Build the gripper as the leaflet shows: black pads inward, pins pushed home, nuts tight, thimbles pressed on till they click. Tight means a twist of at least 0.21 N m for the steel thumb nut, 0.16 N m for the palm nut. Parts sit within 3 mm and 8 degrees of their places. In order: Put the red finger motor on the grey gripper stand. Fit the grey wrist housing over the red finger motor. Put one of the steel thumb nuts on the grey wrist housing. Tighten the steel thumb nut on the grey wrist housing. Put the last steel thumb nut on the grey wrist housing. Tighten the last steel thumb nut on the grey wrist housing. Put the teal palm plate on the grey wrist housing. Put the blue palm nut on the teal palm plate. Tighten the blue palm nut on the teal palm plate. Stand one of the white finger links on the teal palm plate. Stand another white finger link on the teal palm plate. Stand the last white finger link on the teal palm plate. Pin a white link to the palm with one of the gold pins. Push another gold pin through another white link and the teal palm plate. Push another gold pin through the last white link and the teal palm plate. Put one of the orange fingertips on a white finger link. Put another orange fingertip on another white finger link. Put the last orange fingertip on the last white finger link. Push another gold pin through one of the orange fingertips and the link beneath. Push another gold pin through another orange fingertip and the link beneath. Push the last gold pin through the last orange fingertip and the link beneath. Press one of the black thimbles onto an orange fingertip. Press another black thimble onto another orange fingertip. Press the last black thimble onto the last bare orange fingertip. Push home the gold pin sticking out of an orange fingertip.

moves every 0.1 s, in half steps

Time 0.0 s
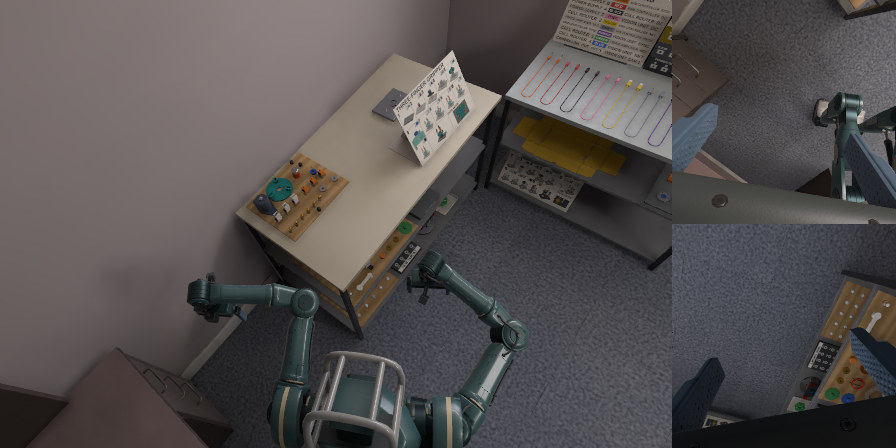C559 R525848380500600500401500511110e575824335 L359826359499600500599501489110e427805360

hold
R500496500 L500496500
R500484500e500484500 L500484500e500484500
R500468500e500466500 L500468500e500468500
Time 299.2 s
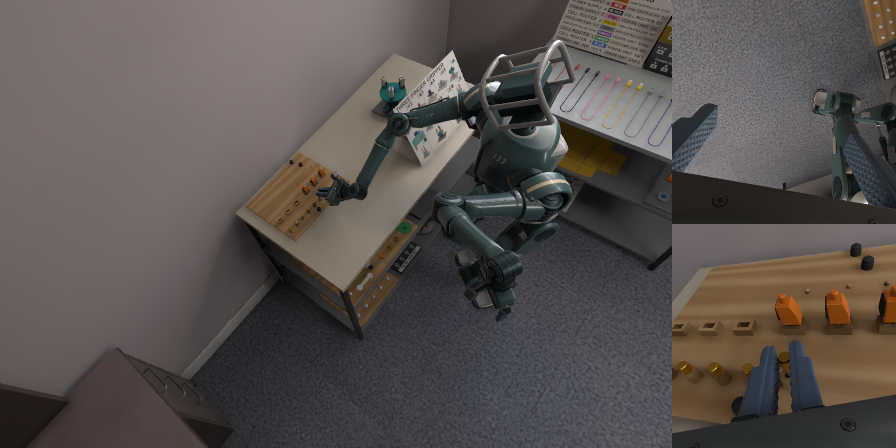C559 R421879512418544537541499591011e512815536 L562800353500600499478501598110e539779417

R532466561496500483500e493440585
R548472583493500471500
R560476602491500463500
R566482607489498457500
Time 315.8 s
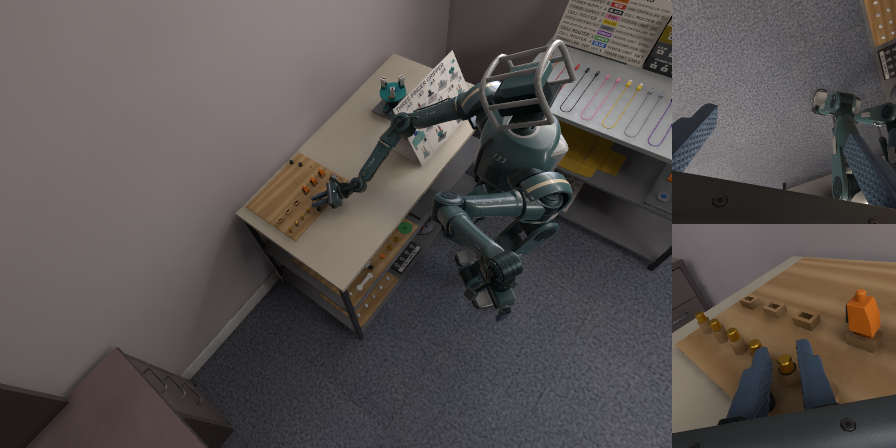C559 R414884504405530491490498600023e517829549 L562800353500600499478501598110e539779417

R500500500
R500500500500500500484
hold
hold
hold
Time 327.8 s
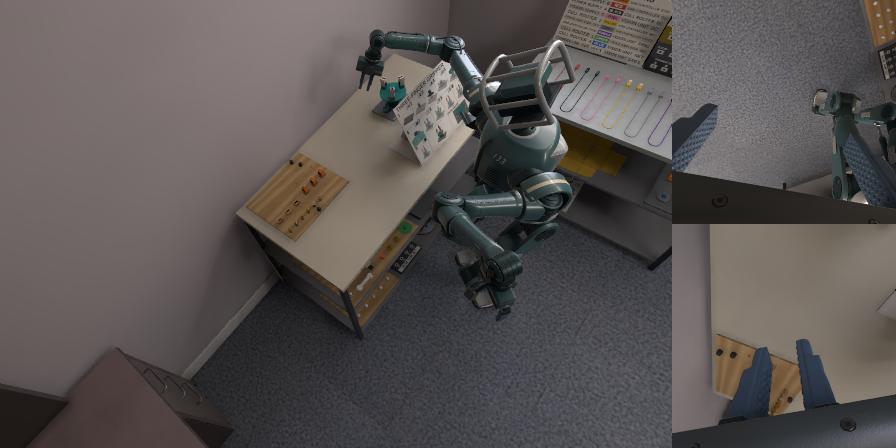C559 R478834608465592480594533488023e570800616 L562800353500600499478501598110e539779417

R432516389519460530500
R432520389522460531500
R432522389524460530500
R435526390527462530500e448496481 Le500500500
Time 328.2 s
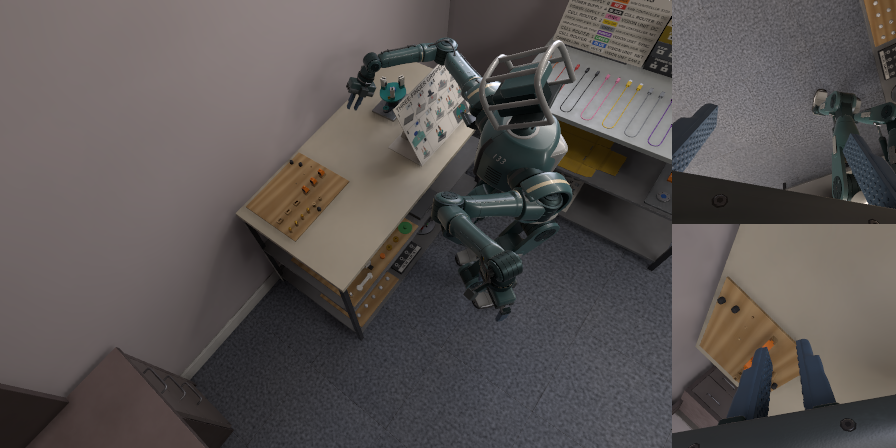C559 R463838585451585482583552521023e562800613 L562800353500600499478501598110e539779417

R433528391527464530500e442496476
R433528391529464531500e435496468
R436532392530464528500
R436532392533466529500
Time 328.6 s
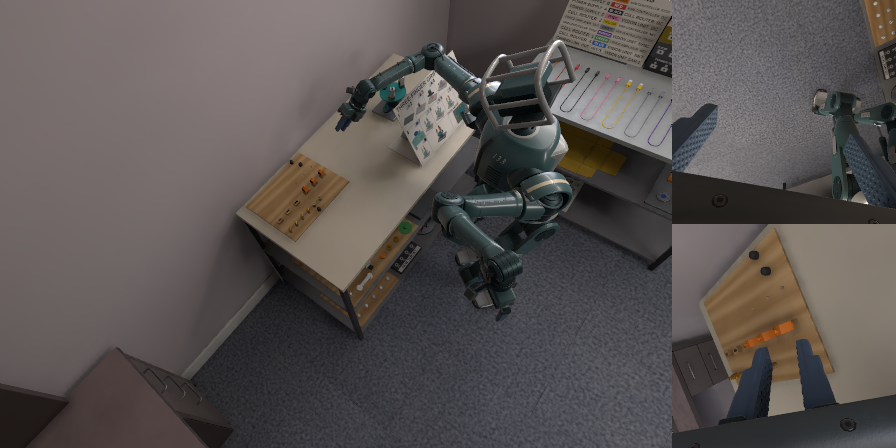C559 R449844562439577484561559553023e548799607 L562800353500600499478501598110e539779417

R435536394534468528500
R435538394535468530500
R436540396537470528500
R436542396537472528500
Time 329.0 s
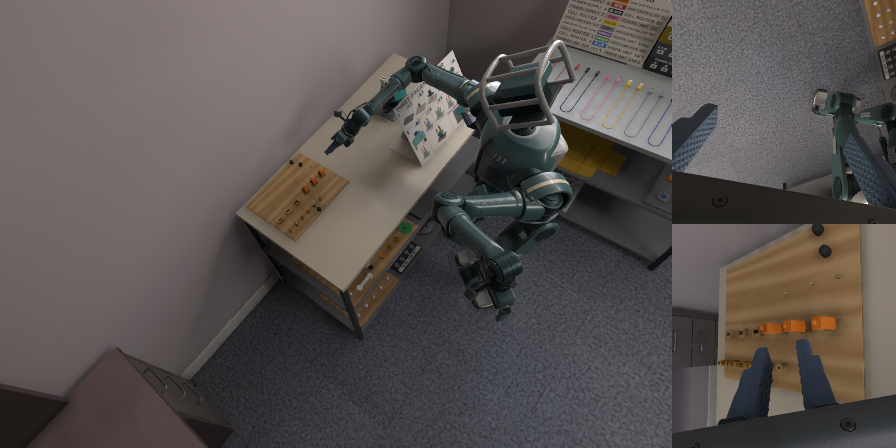C559 R435852540427567487533551579023e532802594 L562800353500600499478501598110e539779417

R434544397539472527500e431524411
R435546399542472528500e434526400
R438548399544474529500e444532393
R439552401544478529500
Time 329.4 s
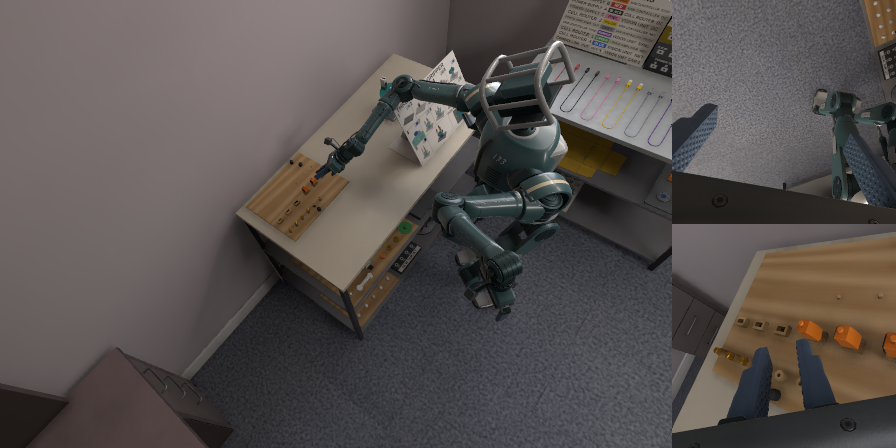C559 R422861518418556489507529595023e518808573 L562800353500600499478501598110e539780417

R441556404543480527500
R449560416537484521500
R458558430527488516500
R472550452516494511500
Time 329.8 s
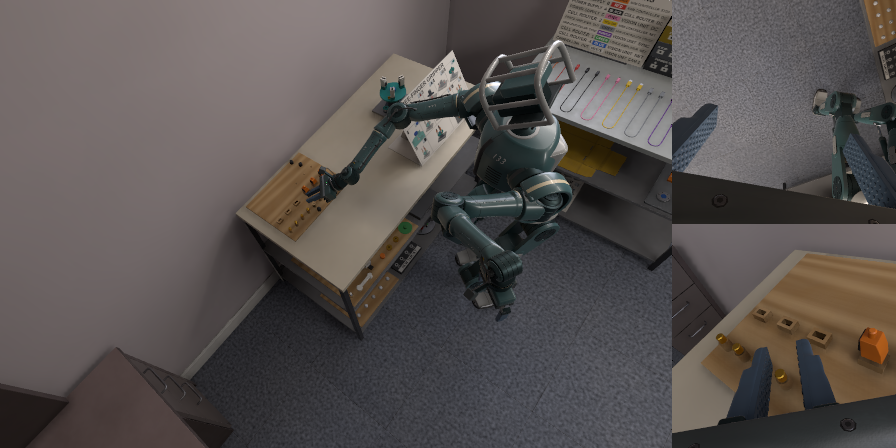C559 R411873499411545491492503600023e513818547 L562800353500600499478501598110e539779417

R484540475509498506500
R493524493
hold
hold
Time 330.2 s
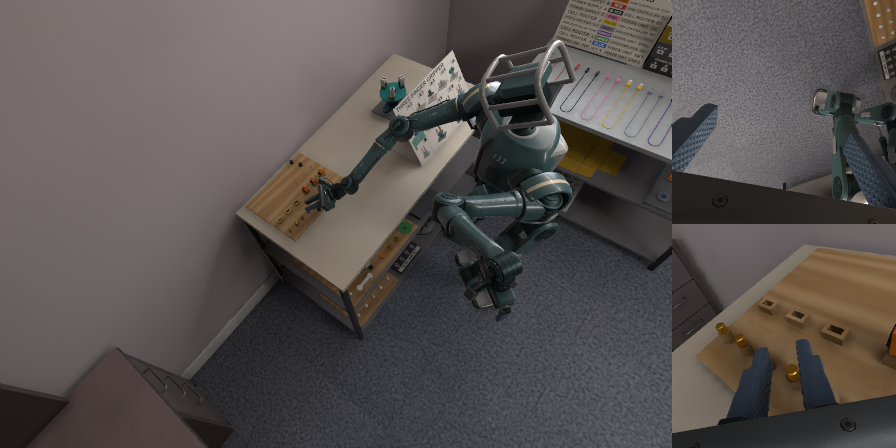C559 R409878496410543492491499600023e514823539 L562800353500600499478501598110e539779417

hold
R498514504502500499500
R496526505
R497530502
R498522501
